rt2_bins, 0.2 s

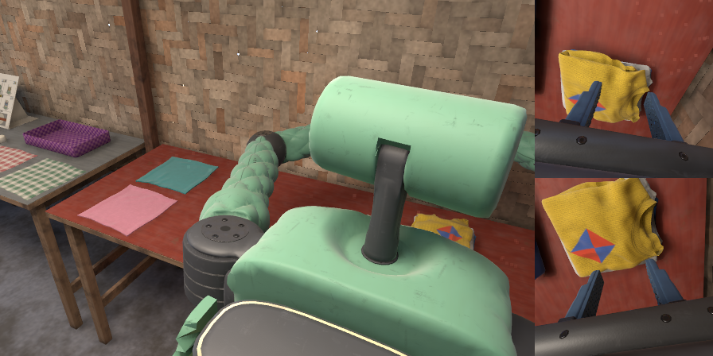R 920 -113 987, 0 8 -100, 100 4 0, 56. L 914 35 987, 1 -9 -100, 100 5 0, 56. Base. Camera -329 -58 1644, 77 41 -49, 47 -88 0

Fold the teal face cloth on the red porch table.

0 128 128 128 128 128 128 125 128 128 128 128 128 128 125 129 153 128
